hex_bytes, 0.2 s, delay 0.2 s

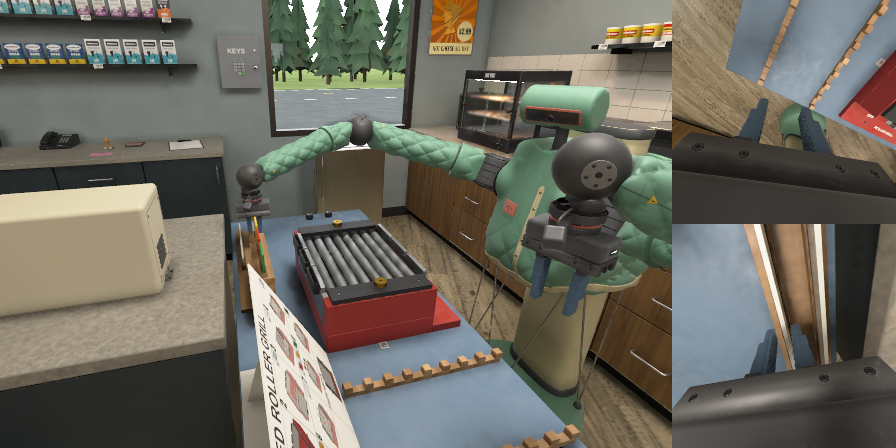R -285 547 1173, 0 100 0, -96 0 -27, 20. L 337 332 475, 0 100 0, -50 0 86, 42. Base. Camera 613, 0 40 92, 100 0 0

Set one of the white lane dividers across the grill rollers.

80280082C800800800D0E8007FB8028008008009EC800800800
